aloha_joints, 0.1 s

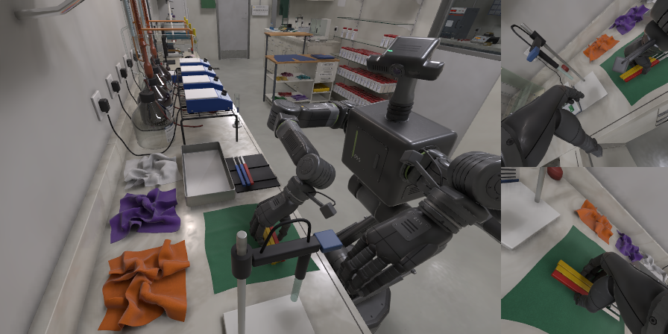R joints 108 -11 -93 77 -116 86 -91, 501 177 21, 0 0 -100, 100 1 0, 33, tips 15 21 124, 21 70 125, 4 69 125, -13 68 122, -28 66 109. L joints 112 87 -66 122 90 -92 35, 386 378 154, 0 0 -100, -100 0 0, 96, tips 15 12 123, 21 -106 124, 4 -106 125, -13 -107 122, -28 -104 102. Torso joints 207. Base. Camera 675 561 547, -23 -79 -57, -96 26 2
[1.947, 1.514, -1.148, 2.137, 1.566, -1.605, 0.619, 1.00, 0.015, 0.012, 0.123, 0.021, -0.106, 0.124, 0.004, -0.106, 0.125, -0.013, -0.107, 0.122, -0.028, -0.104, 0.102, 1.877, -0.187, -1.624, 1.337, -2.024, 1.498, -1.594, 0.34, 0.015, 0.021, 0.124, 0.021, 0.070, 0.125, 0.004, 0.069, 0.125, -0.013, 0.068, 0.122, -0.028, 0.066, 0.109, 0.207, 0.000, 0.000, 0.000]

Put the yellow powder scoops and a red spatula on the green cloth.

[1.947, 1.514, -1.148, 2.137, 1.566, -1.605, 0.619, 1.00, 0.015, 0.012, 0.123, 0.021, -0.106, 0.124, 0.004, -0.106, 0.125, -0.013, -0.107, 0.122, -0.028, -0.104, 0.102, 1.874, -0.184, -1.626, 1.338, -2.025, 1.491, -1.602, 0.19, 0.015, 0.036, 0.121, 0.021, 0.062, 0.123, 0.004, 0.065, 0.124, -0.012, 0.066, 0.121, -0.028, 0.067, 0.109, 0.207, 0.000, 0.000, 0.000]
